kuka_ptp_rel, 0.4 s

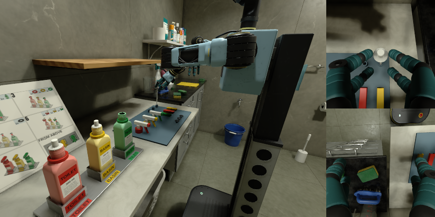R joints 154 90 -138 128 -80 103 129, 348 -348 254, 0 0 -100, 0 100 0, 112, tips 19 -66 131, 19 66 131, -19 66 131, -19 -66 131. L joints 84 -11 -95 73 -136 84 1, 532 -140 161, 65 3 -76, 3 -100 -1, 25, tips 19 21 131, 19 -21 131, -19 -20 131, -19 21 131. Torso joints 767. Base. Camera 70 795 376, 39 -86 -34, -90 -43 4

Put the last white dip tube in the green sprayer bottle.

R: PTP_REL {A1 -0.03, A2 -0.09, A3 -0.03, A4 -0.08, A5 0.02, A6 -0.08, A7 -0.03}
L: PTP_REL {A1 -0.01, A2 -0.07, A3 -0.01, A4 -0.23, A5 0.03, A6 -0.12, A7 -0.11}
L: GRIP(15.5)
L: SET_thumb({thumb_x 0.0, thumb_y -5.0, thumb_z 0.0})
L: SET_index({index_x 0.0, index_y 5.7, index_z 0.0})
L: SET_middle({middle_x 0.0, middle_y 3.6, middle_z 0.1})
L: SET_ring({ring_x 0.0, ring_y -3.2, ring_z 0.1})
